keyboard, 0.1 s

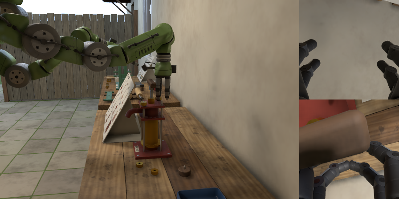R 56 253 1006, 0 100 0, 13 0 99, 18, tips 18 -15 146, 18 20 146, -18 5 141, -18 -4 141. L -85 112 1191, 80 41 43, -47 0 88, 102, tips 19 59 146, 18 -59 147, -18 -59 147, -18 58 147. Base. Camera 482, 0 25 97, 100 0 0

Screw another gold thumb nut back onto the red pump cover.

R> x15
